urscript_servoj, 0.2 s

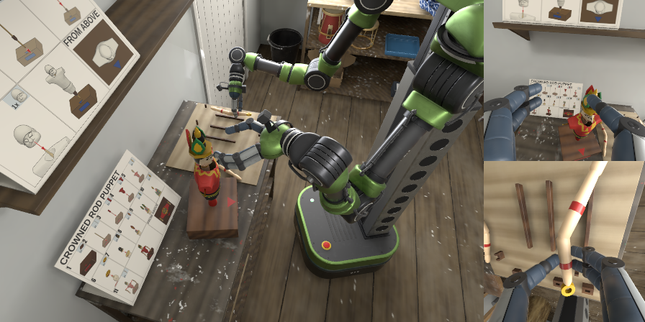R joints 28 13 85 56 -103 93, 528 -314 833, 5 26 -96, -31 -91 -26, 12, tips 0 -14 145, 12 15 146, -12 15 146. L joints 27 31 127 83 -104 78, 604 261 1307, 89 -32 -31, -35 -93 -4, 68, tips 0 43 145, 12 -42 147, -12 -42 147. Torso joints 637. Base. Camera 618 745 1877, -6 -60 -80, -99 14 -4
servoj([0.4832, 0.2279, 1.4772, 0.9807, -1.8022, 1.6180]) # right
rq_move(230) # right
set_thumb([0.000, -0.014, 0.145]) # right
set_index([0.012, 0.015, 0.146]) # right
set_middle([-0.012, 0.015, 0.146]) # right
servoj([0.4768, 0.5443, 2.2143, 1.4538, -1.8115, 1.3552]) # left
rq_move(118) # left
set_thumb([0.000, 0.043, 0.145]) # left
set_index([0.012, -0.042, 0.147]) # left
set_middle([-0.012, -0.042, 0.147]) # left
set_torso([0.637])
set_base([0.000, 0.000, 0.0000])

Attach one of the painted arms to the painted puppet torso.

servoj([0.4170, 0.3052, 1.4149, 1.0992, -1.7697, 1.8994]) # right
rq_move(255) # right
set_thumb([0.000, 0.001, 0.138]) # right
set_index([0.012, 0.003, 0.141]) # right
set_middle([-0.012, 0.003, 0.141]) # right
servoj([0.4774, 0.5442, 2.2148, 1.4547, -1.8117, 1.3555]) # left
rq_move(117) # left
set_base([0.000, 0.000, 0.0003])
